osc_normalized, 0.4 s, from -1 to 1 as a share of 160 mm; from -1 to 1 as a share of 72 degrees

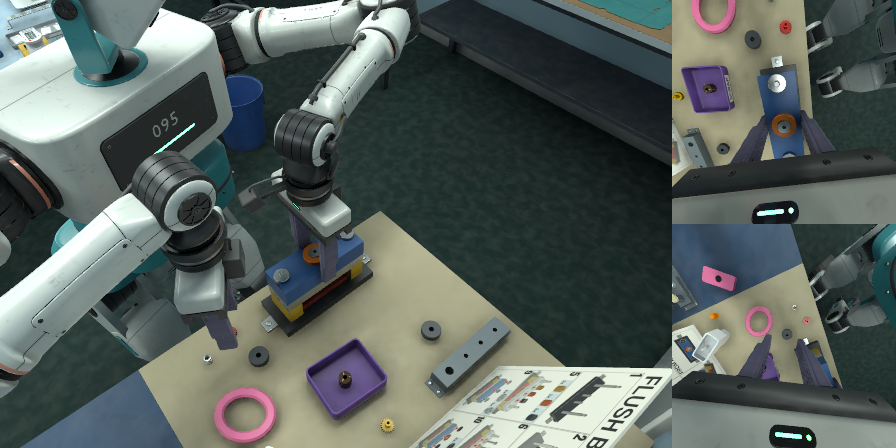R 366 -151 155, 0 0 -100, -66 75 0, 47. L 382 33 93, 0 0 -100, -95 30 0, 56. Base. Camera 677 -333 745, -37 53 -77, 84 55 -2

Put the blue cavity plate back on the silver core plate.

[0.000, 0.000, 0.000, 0.000, 0.000, 0.000, 0.27, 0.000, 0.000, -0.009, 0.000, 0.000, 0.000, -0.19, 0.000, 0.000, 0.000]
